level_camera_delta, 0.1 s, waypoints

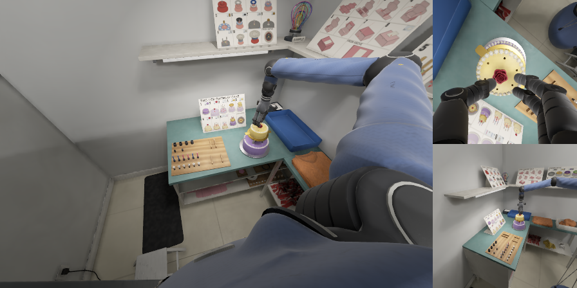R 303 640 810, 0 100 0, -68 0 -73, 33, tips 0 -28 176, 15 27 178, -15 27 178. Base. Camera 911, 0 73 68, 100 0 0

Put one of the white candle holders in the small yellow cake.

R399499466499500500502t500499500i500501500m500501500 B500500500
